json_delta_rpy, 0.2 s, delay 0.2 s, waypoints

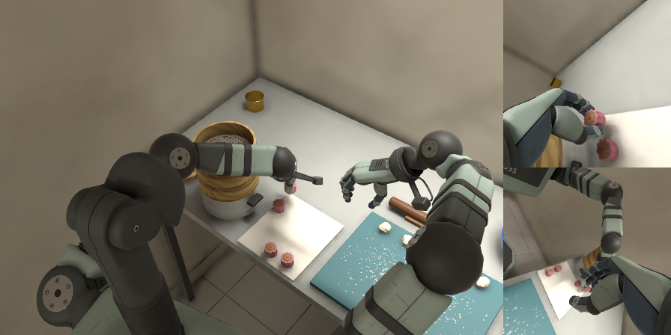R 495 -160 261, -2 14 -99, -9 99 14, 34, tips 13 16 104, 18 62 106, 3 63 105, -11 63 102. L 628 57 75, 0 0 -100, -93 -36 0, 24, tips 13 -21 105, 20 -58 105, 5 -58 105, -8 -34 50. Base. Camera -144 -306 1022, 60 37 -72, 46 -89 -7

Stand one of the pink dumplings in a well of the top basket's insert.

{"right": {"position": {"x": -0.7, "y": -0.4, "z": 0.3}, "rotation": {"roll": -0.2, "pitch": -0.3, "yaw": -0.2}, "thumb": {"thumb_x": 0.0, "thumb_y": -0.6, "thumb_z": 0.5}, "index": {"index_x": 0.0, "index_y": -0.7, "index_z": 0.2}, "middle": {"middle_x": 0.0, "middle_y": 0.1, "middle_z": 0.5}, "ring": {"ring_x": 0.0, "ring_y": 0.1, "ring_z": 0.0}}, "left": {"position": {"x": -2.0, "y": 14.8, "z": 95.7}, "rotation": {"roll": 0.7, "pitch": -0.2, "yaw": -0.7}, "grip": 0.11, "thumb": {"thumb_x": -0.2, "thumb_y": -6.0, "thumb_z": -1.0}, "index": {"index_x": 0.2, "index_y": 5.4, "index_z": -0.7}, "middle": {"middle_x": 0.0, "middle_y": 4.3, "middle_z": -0.6}, "ring": {"ring_x": 0.0, "ring_y": -0.8, "ring_z": -1.2}}}
